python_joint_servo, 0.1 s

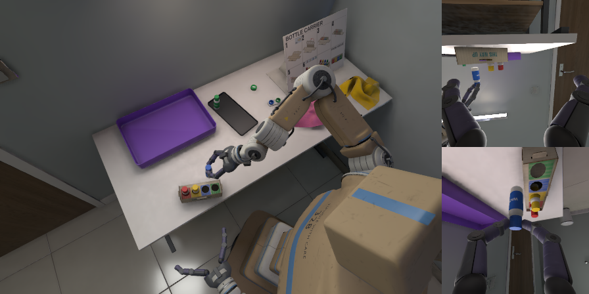R joints 119 22 -109 114 -55 -17 63, 486 -85 157, 57 29 -77, -46 89 0, 17, tips 0 -16 146, 0 17 146. L joints 23 50 -88 140 60 -35 -80, 385 161 75, 88 -40 -26, 41 91 0, 126, tips 0 101 127, 0 -100 130. Torso joints 421. Base. Camera 308 185 963, 20 -41 -89, -87 -49 2
right.servo_j([2.080, 0.387, -1.899, 1.992, -0.958, -0.298, 1.107])
right.gripper.move(0.017)
right.move_thumb(0.000, -0.016, 0.146)
right.move_index(0.000, 0.017, 0.146)
left.servo_j([0.404, 0.874, -1.541, 2.448, 1.053, -0.604, -1.389])
left.gripper.move(0.126)
left.move_thumb(0.000, 0.101, 0.127)
left.move_index(0.000, -0.100, 0.130)
torso.move(0.421)
base.move(0.000, 0.000, 0.000)

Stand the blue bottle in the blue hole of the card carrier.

right.servo_j([2.066, 0.258, -1.889, 1.945, -0.954, -0.317, 1.165])
right.gripper.move(0.002)
right.move_thumb(0.000, -0.005, 0.141)
right.move_index(0.000, 0.000, 0.139)
left.servo_j([0.405, 0.875, -1.541, 2.452, 1.053, -0.607, -1.390])
left.move_thumb(0.000, 0.101, 0.126)
left.move_index(0.000, -0.103, 0.128)
torso.move(0.420)
